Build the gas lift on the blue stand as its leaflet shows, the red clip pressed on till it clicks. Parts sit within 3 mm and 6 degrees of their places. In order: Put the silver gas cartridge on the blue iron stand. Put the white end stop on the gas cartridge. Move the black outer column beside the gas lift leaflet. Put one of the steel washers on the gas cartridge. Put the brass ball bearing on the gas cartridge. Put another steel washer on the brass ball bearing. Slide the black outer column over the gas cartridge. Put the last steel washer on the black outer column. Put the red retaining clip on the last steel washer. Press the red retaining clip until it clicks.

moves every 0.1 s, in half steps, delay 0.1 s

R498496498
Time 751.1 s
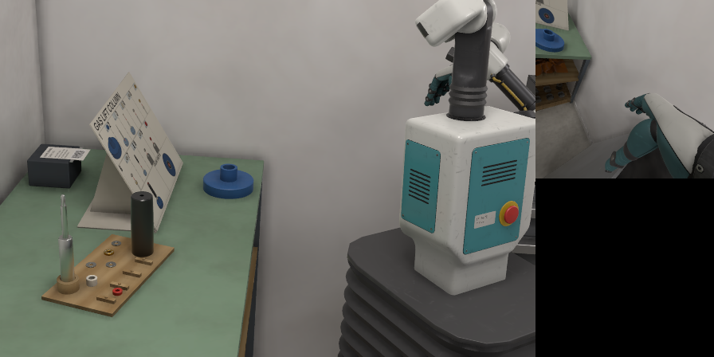C524 R620656722500600500450500586096t515488623i521606624m504606625r487607622l472604602e682661666

Rm500498500
Ri498500500m500481499r500489501l500498501
Ri496500500m500456485r500458494l502476507
Ri495500500m502446462r502437467l506446496
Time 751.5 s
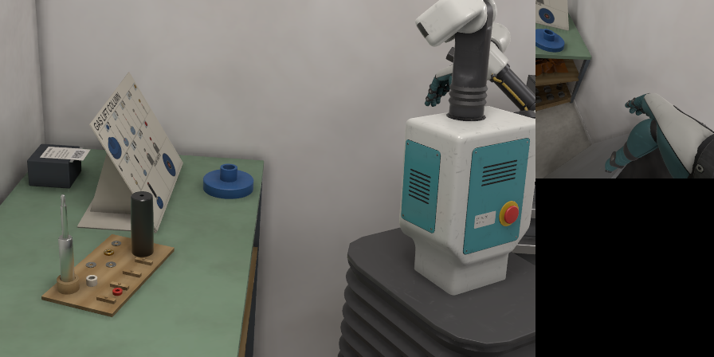C524 R620656722500600500449500586096t515488623i521606624m504600625r487604622l472604603e682660666

Rm502460457r503451448l507440468
Ri498500500m502484470l505463455
Rl501490466
Rm500499494l500500486
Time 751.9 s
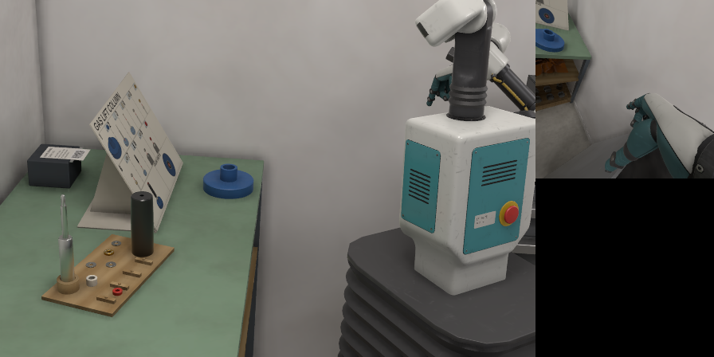C524 R620656722500600500450500586072t515488623i516605624m506544580r490540572l479537570e682660666

Rm500500496r500500498l500502495
Rm500500497r500501496l500501497 B499502505
B496507517
R494494497r500500498 B492513534
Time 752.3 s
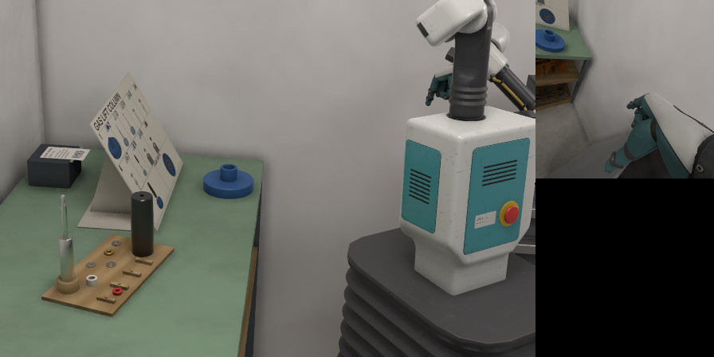C524 R619656722500600500449500586072t515488623i515606624m506544575r490540568l478539561e682660666

Rr500500499 B487519550
B484523561
B482526568
B482526569
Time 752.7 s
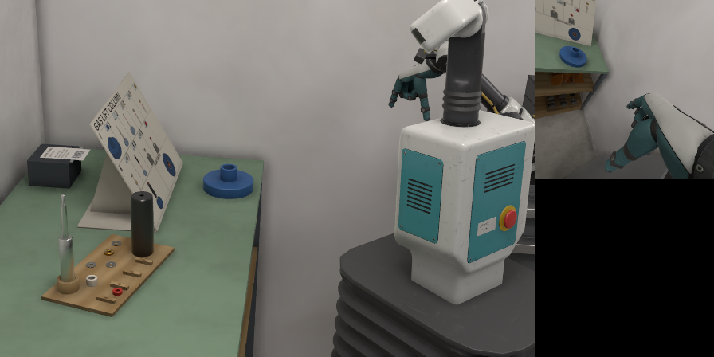C524 R592656714500600500436500577072t515488623i515606624m506544575r490540566l478539560e665661669

B483525565
B486522558
B489517546
B493511530
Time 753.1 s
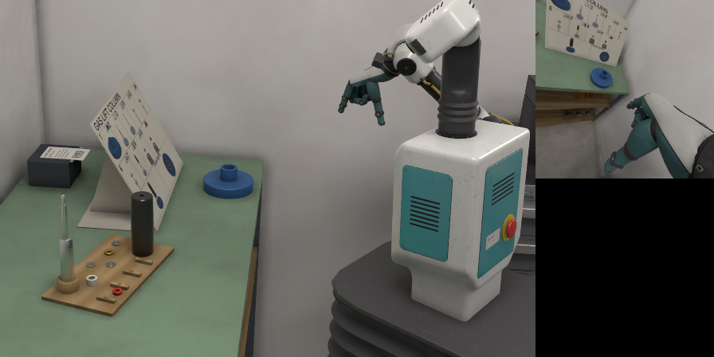C524 R562656700500600500423500564072t515488623i515606624m506544575r490540566l478539560e641661669

B497505514
B499501509
B500500518
B500501533
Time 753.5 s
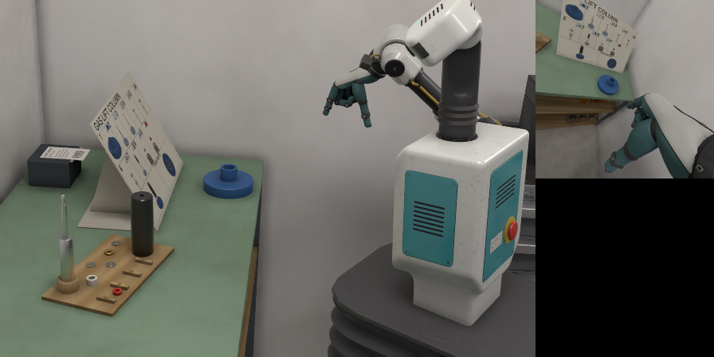C524 R554656697500600500420500560072t515488623i515606624m506544575r490540566l478539560e634660668

B500503546
B500504556
B500504566
B499503573
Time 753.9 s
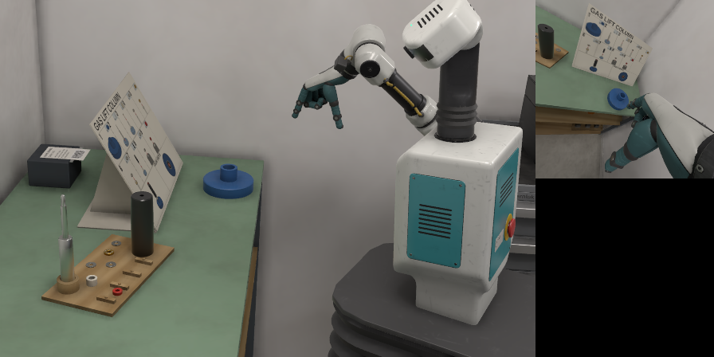C524 R533656689500600500412500548072t515488623i515606624m506544575r490540566l478539560e618661672

B499504576
B500504577
B500504576
B499503571
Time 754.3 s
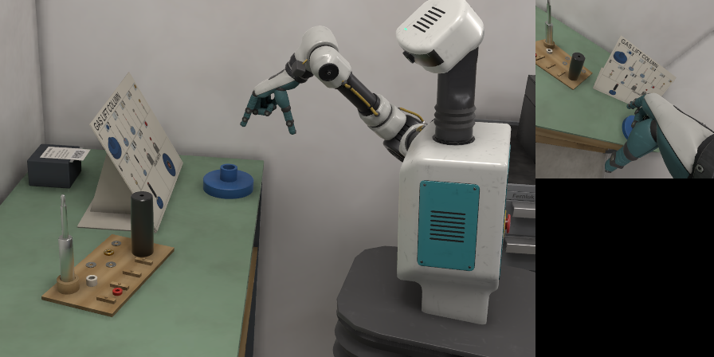C524 R504656672500600500404500528072t515488623i515606624m506544575r490540566l478539560e590661674

B499503564
B500503554
B500502542
B500501528
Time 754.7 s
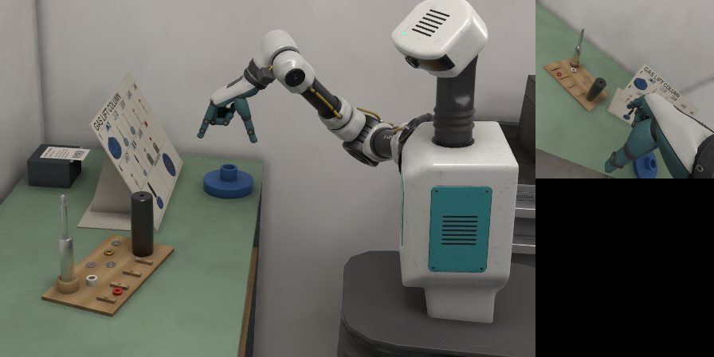C524 R483656654500600500400500510072t515488623i515606624m506544575r490540566l478539560e566661671

B500501515
hold
hold
hold
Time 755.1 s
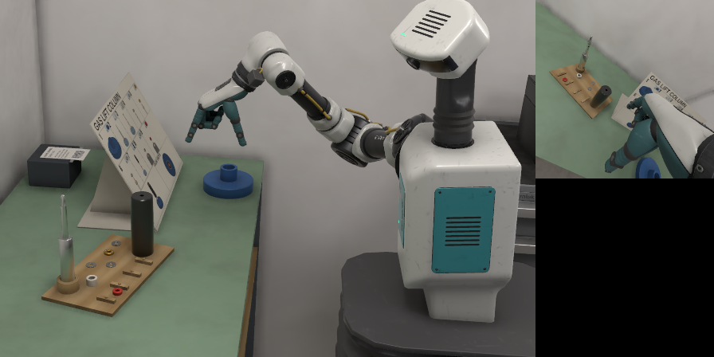C524 R479656649500600500400500506072t515488623i515606624m506544575r490540566l478539560e560661670

hold
R499496496t500501500i500499500
R490502490495504503500t500512501i500489501
R478508479491508504500t500512501i500487501
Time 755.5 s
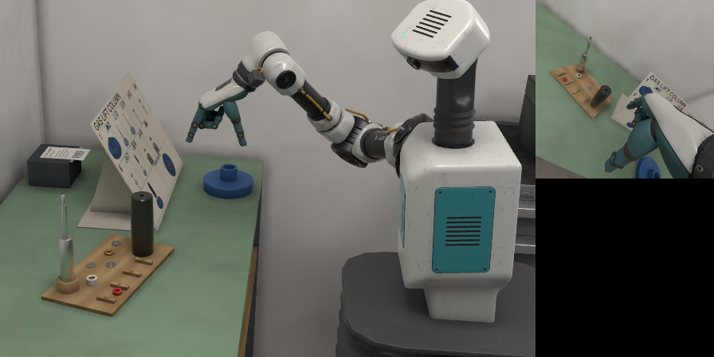C524 R479656649500600500400500506070t515489623i515604624m506544575r490540566l478539560e560661670

R461516468484512507500t500514501i500485501
R447522459482516511500t500513500i500486500
R436528453477520512500t500513500i500488500
R431532448475524511500t500508500m500500499r500500499l501500499
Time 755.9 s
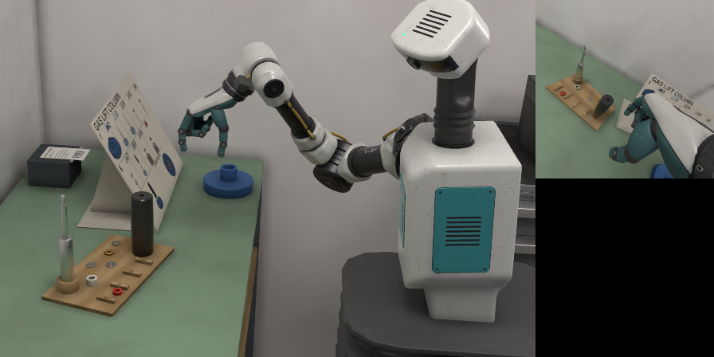C524 R470660643494599489401495516042t515507624i515584625m506544575r490540566l478539560e549673660

R428532443475524511500t501524497i502478497m500500497r500500497l501500497
R428532443475526511500t500505500i500493500m500500499r500500499l500500499
R428532441475526511500t500497500i499505500m500500501r500500501l500500501
R428532441475526511500
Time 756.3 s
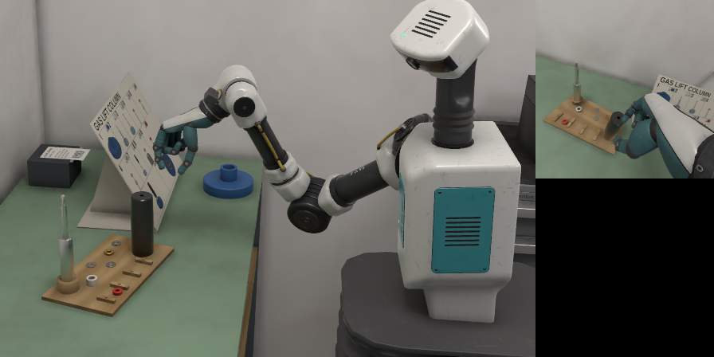C524 R457666633484595475405493531017t516524623i516568624m506544572r490540564l479539558e535687637

R426532439475526513500
R426534439477526512500
R424534438477526512500
R425534436477526512500
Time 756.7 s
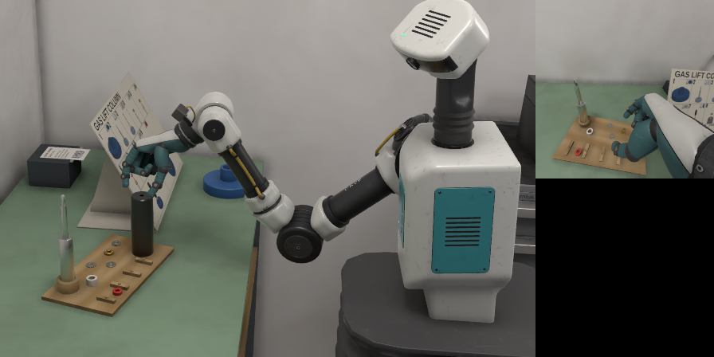C524 R441673621472588462413493549032t515515624i515579625m506544574r490540566l479539560e528693615

R427534437475528511500
R429536437475528511500
R435532445480524510500
R446530451482520509500
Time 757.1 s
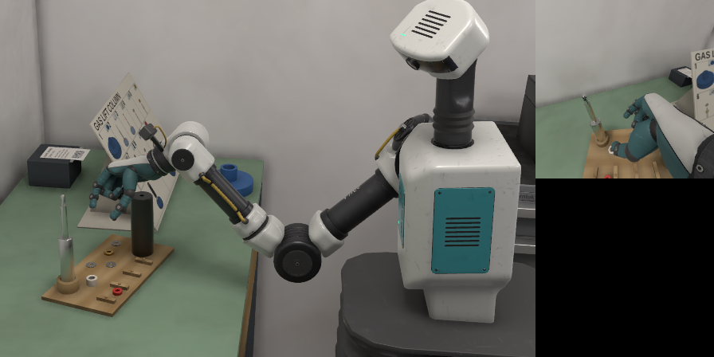C524 R425680609458579455424496565032t515515624i515579625m506544574r490540566l479539560e525694597

R461524462486516508500
R473518472491512506500
R487508485
R497500495498502502500
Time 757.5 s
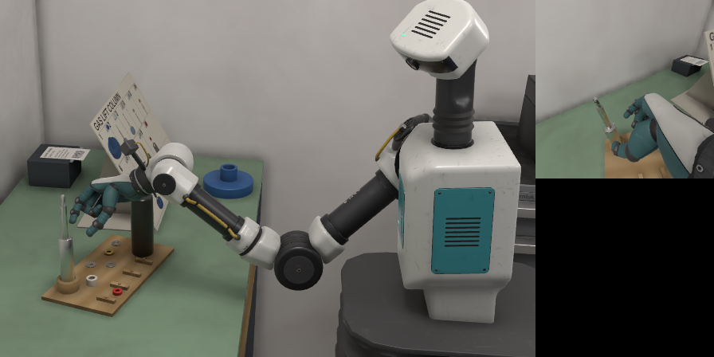C524 R415686601448571453432500574032t515515624i515579625m506544574r490540566l479539560e524694588

hold
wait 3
R503496496
R503494496
hold
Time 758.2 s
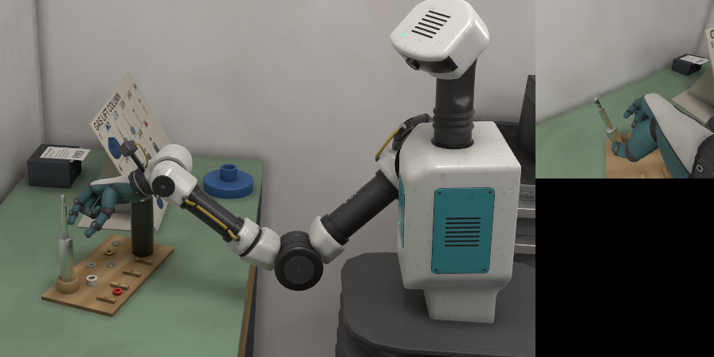C524 R415686601448571452432500574032t515515624i515579625m506544574r490540566l479539560e524694587

R503494496
hold
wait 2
R493508493
R484520489t500506500i500496500
